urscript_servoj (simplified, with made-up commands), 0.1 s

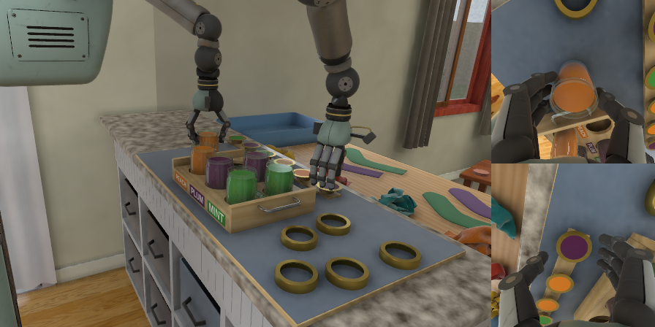R joints 92 7 -127 56 -61 21 -59, 649 -123 62, -1 -1 -100, -92 -39 2, 80, tips 0 -50 145, 23 47 147, 0 48 147, -23 47 146. L joints 102 41 -125 109 -62 0 -54, 486 235 90, 0 0 -100, 88 -48 0, 62, tips 0 42 145, 23 -32 147, 0 -39 147, -23 -31 147. Torso joints 842. Camera -21 -736 399, 52 78 -34, 84 -54 4
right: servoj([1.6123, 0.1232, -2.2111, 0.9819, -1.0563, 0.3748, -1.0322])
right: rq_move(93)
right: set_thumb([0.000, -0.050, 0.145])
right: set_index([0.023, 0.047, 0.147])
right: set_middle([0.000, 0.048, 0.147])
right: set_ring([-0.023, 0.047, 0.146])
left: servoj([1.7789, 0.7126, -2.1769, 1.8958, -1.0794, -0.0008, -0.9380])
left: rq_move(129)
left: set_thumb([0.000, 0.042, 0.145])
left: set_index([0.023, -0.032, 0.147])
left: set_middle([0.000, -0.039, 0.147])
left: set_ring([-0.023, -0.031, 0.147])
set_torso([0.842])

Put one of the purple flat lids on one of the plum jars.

right: servoj([1.6132, 0.1253, -2.2099, 0.9864, -1.0563, 0.3724, -1.0306])
right: rq_move(95)
right: set_middle([0.000, 0.047, 0.147])
left: servoj([1.7908, 0.7179, -2.1719, 1.9062, -1.0896, 0.0052, -0.9333])
left: rq_move(161)
left: set_thumb([0.000, 0.010, 0.137])
left: set_index([0.023, -0.015, 0.143])
left: set_middle([0.000, -0.022, 0.144])
left: set_ring([-0.023, -0.016, 0.143])
